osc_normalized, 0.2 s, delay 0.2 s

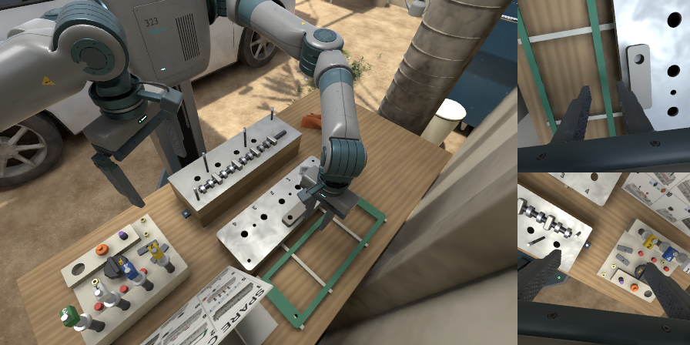R 497 -288 1087, 0 0 -100, 38 -93 0, 128. L 744 -21 873, 0 0 -100, -100 1 0, 40. Base. Camera 847 -356 1482, -43 43 -79, 70 72 1

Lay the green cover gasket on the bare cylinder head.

[0.000, 0.000, 0.000, 0.000, 0.000, 0.000, -1.00, -0.003, -0.006, -0.139, 0.000, 0.000, 0.000, 0.37, 0.000, 0.000, 0.000]
